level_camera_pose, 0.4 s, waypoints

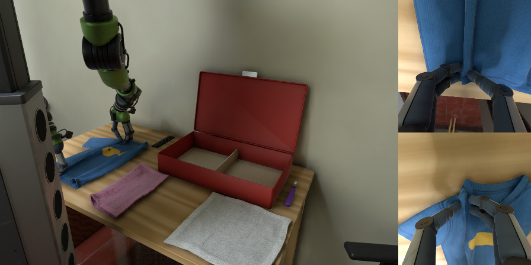R -326 510 1123, 4 100 -2, 86 -5 -50, 14, tips 0 -15 144, 12 16 146, -12 16 146. L -487 510 843, -2 100 1, 86 3 -50, 11, tips 0 14 144, 12 -15 146, -12 -15 146. Base. Camera 527, 1 39 92, 100 -2 0
R419627531504600498586495450014t500500500i500500500m500500500 L378628461498600501586503450011t500500500i500500500m500500500 B500500500

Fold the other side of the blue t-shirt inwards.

R420628530504600497586495450000t500522490i500480492m500481493 L379628460497600501586503450000t500479491i500519494m500519494
